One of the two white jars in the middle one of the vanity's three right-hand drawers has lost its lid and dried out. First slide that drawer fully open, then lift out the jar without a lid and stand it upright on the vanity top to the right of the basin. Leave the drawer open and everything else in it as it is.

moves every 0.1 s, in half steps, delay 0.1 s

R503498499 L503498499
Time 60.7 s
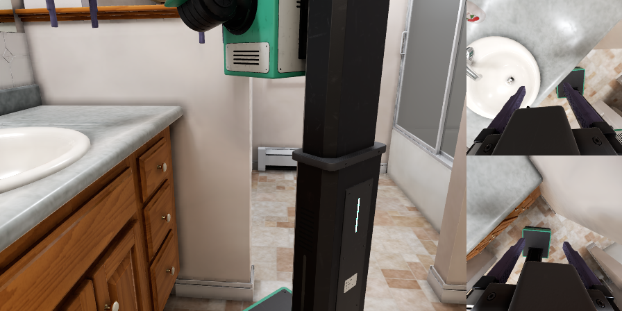C518 R480500539500600500579500562080e552452539 L402490468500600500579500562080e436446404

R507506492505500503500 L505512491503496502500
R515516479514498508497 L508534479511492504500
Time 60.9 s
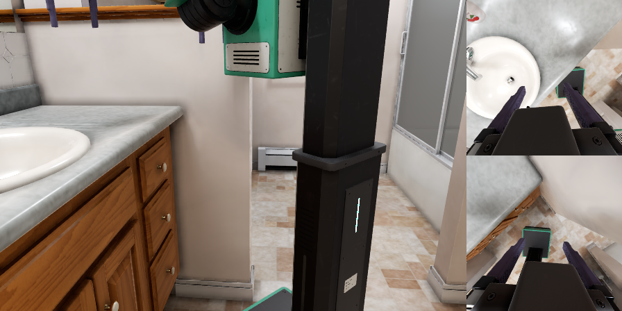C518 R480500539499600501579500562080e552452540 L402491467500600501578500563080e436447402

R520528466520498514500 L524556475519488500500
R524540456526496520500 L544574480523484488500
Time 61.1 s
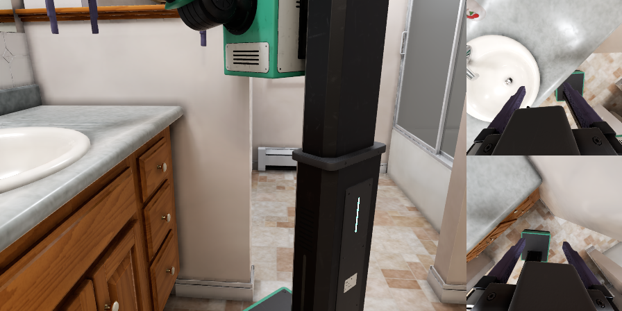C518 R482503536494599508578499562077e557452540 L404497465499600508575496566080e435455394

R523552453526494522500 L561582494522484478500
R522564455525490524500 L577584511516486472500e479678497
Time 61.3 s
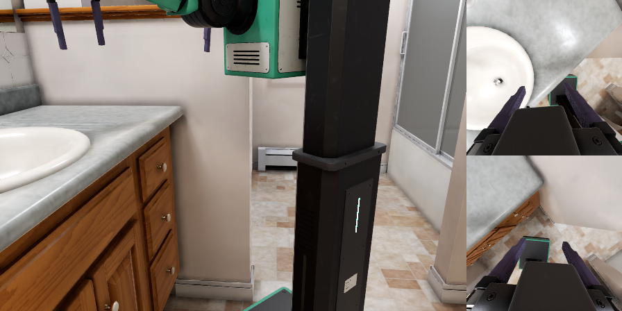C518 R484507532488598516577499563077e560452540 L408503464503599515571488569080e434463391

R517576459521488527496 L587582519509486468500e497644505
R514588464518484529500 L589580515502486464500e513598501
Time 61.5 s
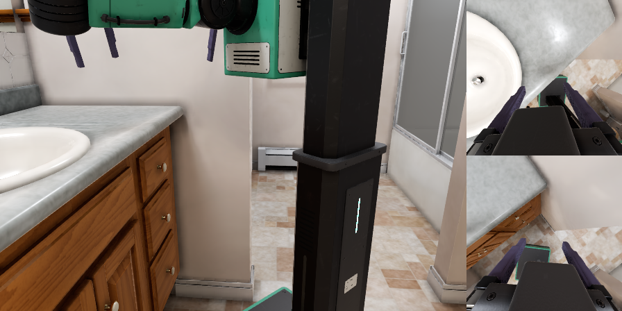C518 R486515527478594525575500566073e565453541 L416512466513597521566476571080e431483390

R505596468511480529500 L592574513498486464500e519554488
R496600472504476528500 L592570513494486466500e515524486
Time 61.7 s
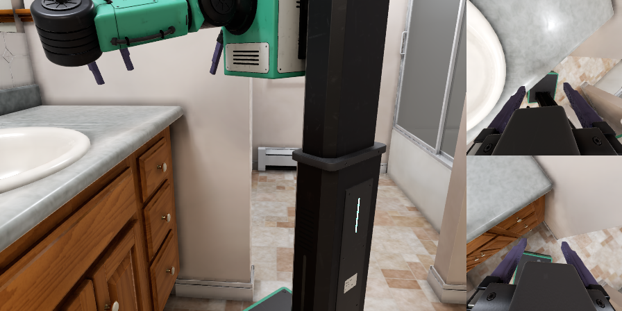C518 R487525524466590528570505571073e568456542 L425521468524594523558467574080e432494390

R486604480501474526497 L591572514490486469500e509508493
R476604490497474524500 L588572517486486473500
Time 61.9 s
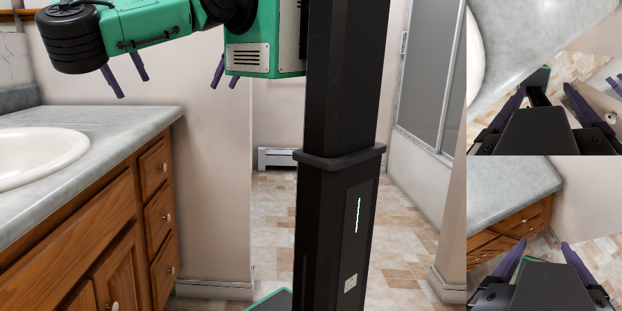C518 R486536521454585525563511577070e570460544 L435529469534592522550463578080e434497389

R470598496495476520500e492552514 L579570519483484481500
R469588501495478516500 L566564518481484489500e480462514
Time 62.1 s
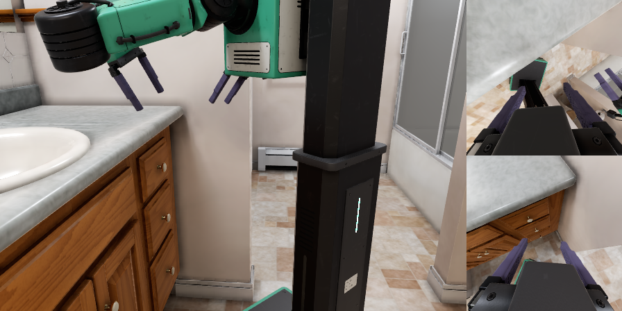C518 R482549520443581517552519583070e570469546 L446538472542589518540464584080e434496389

R470580503495478513496 L558558516481482493500e484498523
R464584506495478513500 L556560519481476500500
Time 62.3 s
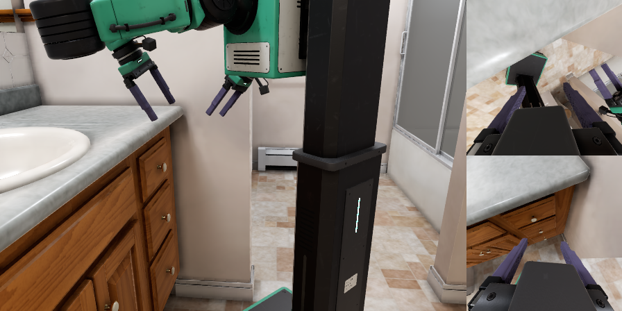C518 R478558520438578511544523587066e568474547 L452545474544589514534470589080e432494391

R456590507495478513500 L559566526483472506500
R462576505497482510500e471558502 L549552524486476508500
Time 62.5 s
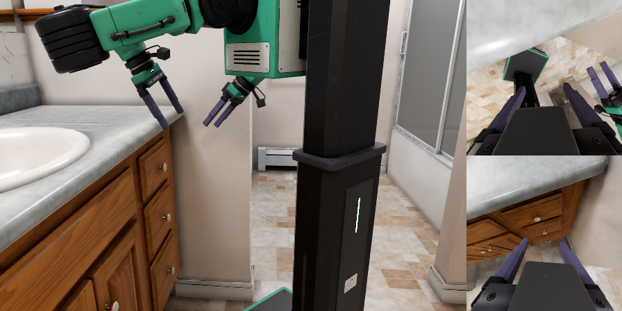C518 R475565520435576505538526589066e566477547 L457550476542590512527475593080e432499393

R471552506500488507500e482550499 L534532518493484508500e516558528
R478538506501492505500e488540497 L525522512498492508500e552600530
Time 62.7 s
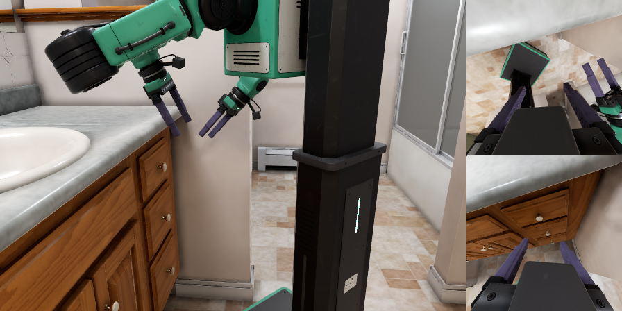C518 R471573520433574500532529590066e563483548 L461556479539592511520480596080e433507397

R479534504500492504497e486534496 L520520505496488507500e590632532
R479534504500492504497e481532496 L517520503494484506500e590608532
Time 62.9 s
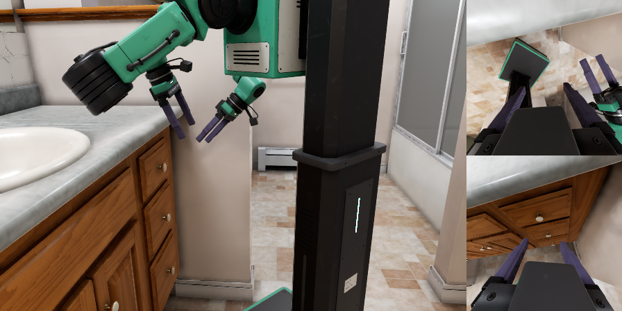C518 R469577521431573498528529591066e562487547 L464558480536593511518481597080e437516400

R469546505501490505500e467538492 L520526505492482509500e589582534
R451568501502486508500e448554486 L528534507490478513500e581562532
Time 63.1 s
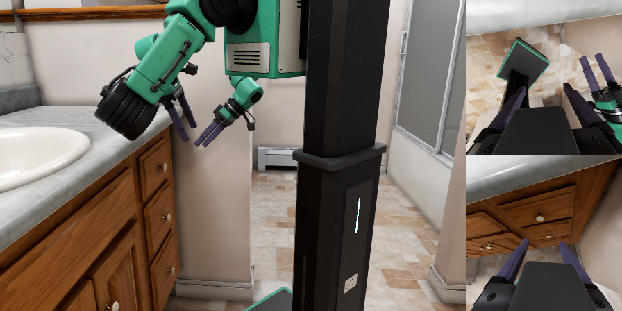C518 R466581521430571496525530592063e560491547 L466560481534594511512484598080e447528404

R440580499504486509500e435564476 L532534505490478513500e554536518
R439578497507488509500e433564468 L528526503493482512500e528516507
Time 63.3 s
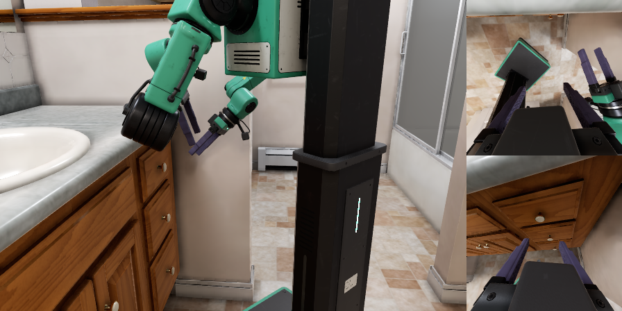C518 R458591521428569491517530594063e551500544 L470565482527596510503489599080e458537408

R447564495509492505497e441554465 L519516500495488509500
R459548494507496504500
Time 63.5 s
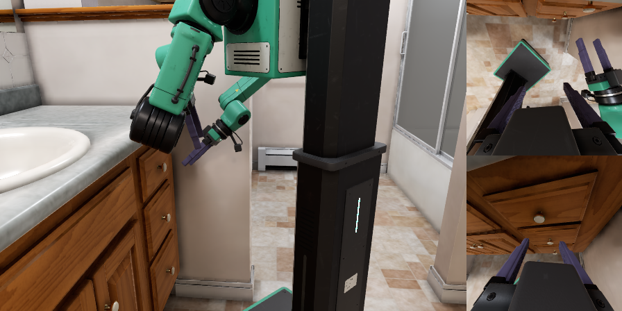C518 R452599520427567490513528595060e544505540 L472567482524597509498491600080e460537408

R474528496505498503500
R488512500
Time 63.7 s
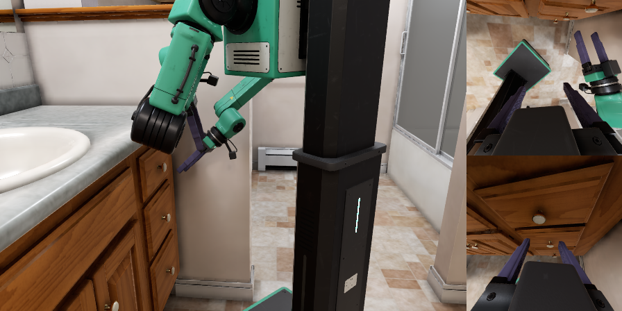C518 R449602520426567491512526596060e541509538 L472567482523597509497492600080e460537408

hold
hold
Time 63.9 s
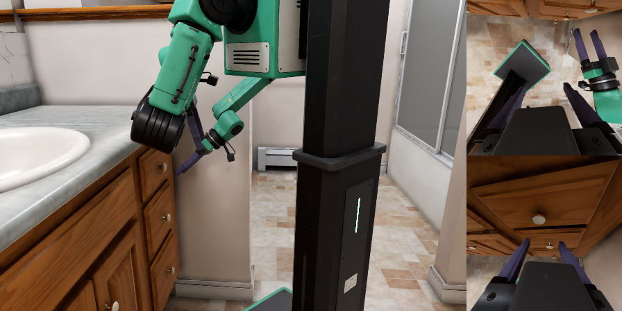C518 R449603520426567491512526596060e541509537 L472567482523597509498492600080e460537408

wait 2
R501498498
R501496498 L502500497e511506502
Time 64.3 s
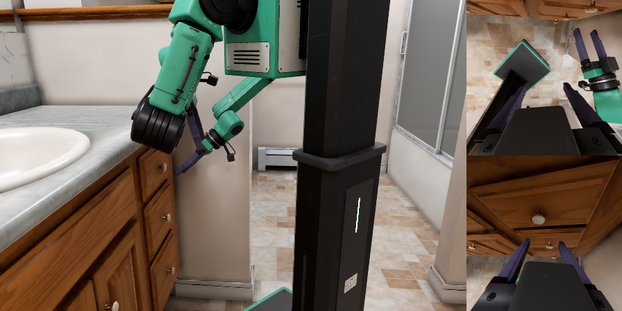C518 R449603520426567491512526596060e541509537 L472567482523597509498492600080e460537408

Le513506501
L504498498
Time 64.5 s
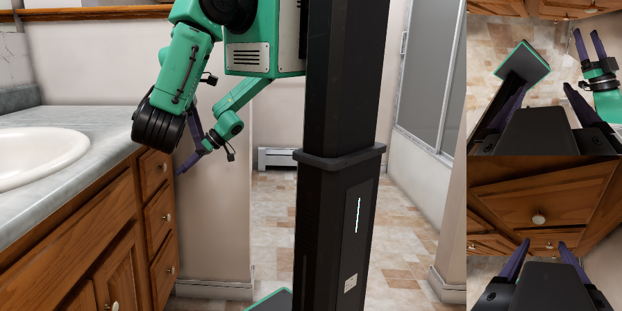C518 R449603520426567491512526596060e541509537 L472567482524597509498492600080e462538408

R503498499
hold
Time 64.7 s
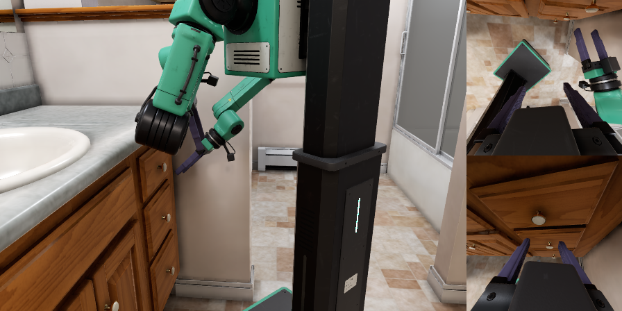C518 R449602520426567491512526596060e541509537 L472567482523597509498492600080e462538408

hold
R501506498e498508499 L500506500e499508502
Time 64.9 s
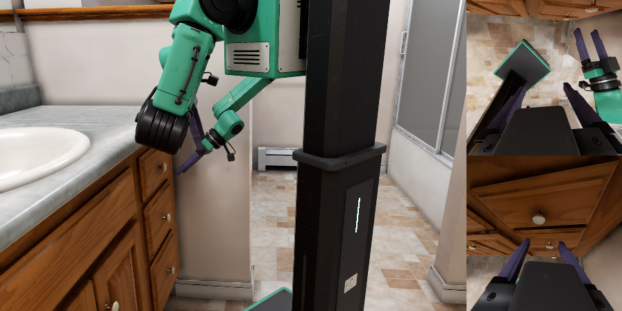C518 R449602520426567491512526596060e541509537 L472567482523597509498492600080e462538408

R501520498e498522499 L501520498e499520502
R501534498e498536499 L501534498e500534500
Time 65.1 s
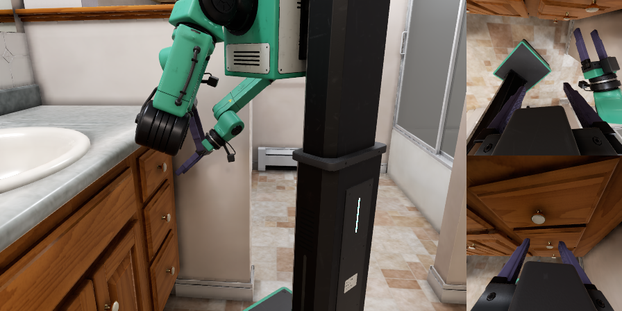C518 R449605520426567491512526596060e541511537 L472569482523597509498492600080e462540408

R500544500e497544498 L501544498e501540498
R500550500e496548495 L501550498e500542496
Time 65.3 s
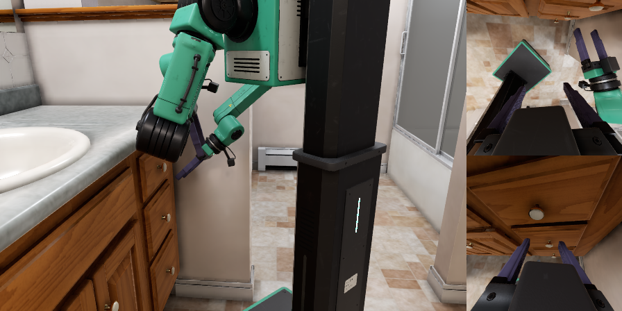C518 R449608520426567491512526596060e541513537 L472573482523597509498492600080e462542408

R501546498e497544498 L501546498e499542497
R504542498e498542499 L503544499e500542500
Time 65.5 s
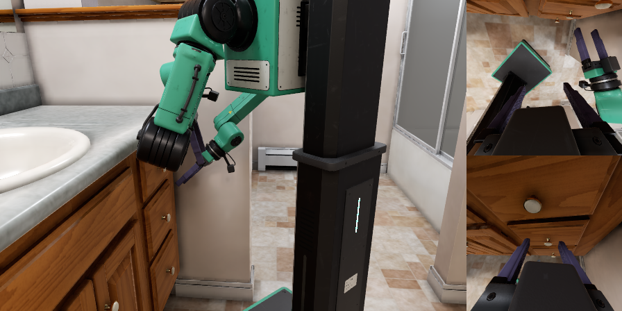C518 R449615520426567491512526596060e540521536 L472579482524597509498492600080e462549408

R503540499e500540500 L502540501e500542500
R503540499e498540499 L501540498e499542502
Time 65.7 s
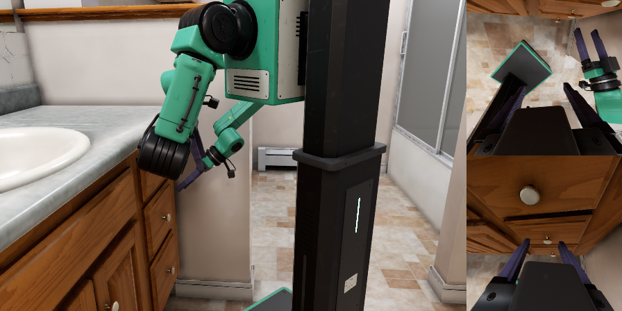C518 R449620520426567491512526596060e540525536 L472584482523597509498492600080e462553408

R501536498e499540502 L501538498e499542502
R500538500e500540500 L501538498e499542502
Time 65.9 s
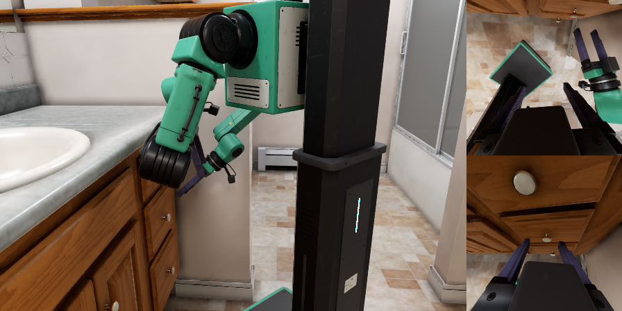C518 R449623520426567491512526596060e540528536 L472587482523597509498492600080e462555408

R500538500e498540499 L502538501e499542502
R501538498e498540499 L500540500e499542502
